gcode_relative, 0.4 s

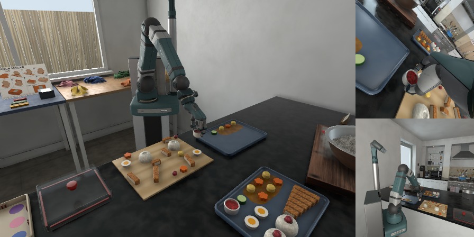R 478 268 77, 1 -2 -100, 84 54 0, 26, tips 15 18 124, 15 74 125, 6 44 69. Base. Camera 1297 139 523, -91 4 -42, 5 100 -1

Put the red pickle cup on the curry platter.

G91 G1 X-53.3 Y43.3 Z-1.7 A0.3 B-0.1 C7.8 S10.9
